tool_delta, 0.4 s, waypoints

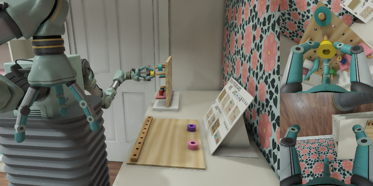R -182 179 440, 0 100 0, 71 0 70, 142, tips 0 -82 147, 71 41 147, -71 41 147. L 72 287 1544, 98 -4 -20, -17 41 -90, 43, tips 0 29 146, 25 -15 146, -26 -15 145. Base. Camera 530, -1 26 96, 100 5 0

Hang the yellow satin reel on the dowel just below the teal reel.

R500500500500500499500t500500500i500500500 L499500525500500500486t500488496i486507495m513508495 B500500500
